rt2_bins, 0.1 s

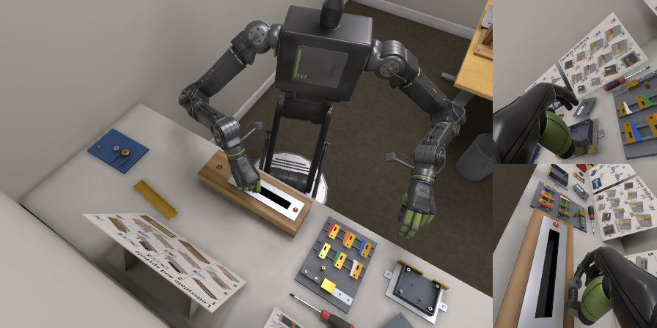R 473 -141 113, 0 -1 -100, 66 75 -1, 8, tips 18 31 107, 18 62 108, 6 45 63, -10 42 56, -22 42 51. L 514 339 156, 50 -3 -87, -86 8 -50, 60, tips 15 -9 124, 23 -85 126, 6 -85 125, -10 -40 66, -22 -39 59. Base. Camera 984 -46 1007, -55 -11 -83, -24 97 3

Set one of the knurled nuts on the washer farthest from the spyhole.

0 132 147 127 127 129 139 255 128 128 128 128 128 128 128 128 128 128 128 128 128 128 128 128 128 128 128 128 128 95 128 128 128 128 128 128 128 128 128 128 128 128 128 128 128 128 128 128
